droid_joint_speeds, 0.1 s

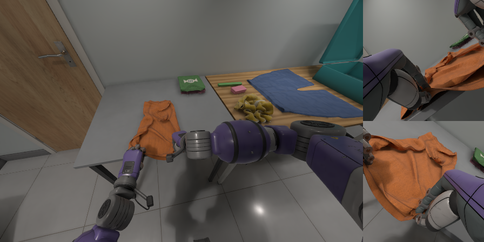R joints 83 42 -86 125 22 -76 81, 438 -51 808, -1 8 -100, 99 14 0, 0, tips 16 40 124, 22 53 125, 4 52 124, -13 48 122. L joints 10 21 -25 123 -41 -29 50, 451 98 806, 66 -9 -75, -74 14 -66, 0, tips 16 -42 123, 21 -57 125, 4 -58 125, -12 -52 122. Torso joints 404. Base. Head -11 47. Camera 173 -16 1284, 67 -14 -73, -20 -98 0

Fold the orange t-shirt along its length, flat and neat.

[-0.09, 0.04, -0.06, 0.07, -0.29, 0.01, 0.09, 1.00, 0.000, 0.000, 0.000, 0.000, 0.000, 0.000, 0.000, 0.000, 0.000, 0.000, 0.000, 0.000, -0.01, 0.01, 0.00, -0.01, -0.03, 0.01, 0.03, 1.00, 0.000, 0.000, 0.000, 0.000, 0.000, 0.000, 0.000, 0.000, 0.000, 0.000, 0.000, 0.000, 0.002, 0.000, 0.000, 0.00, 0.00, 0.00]
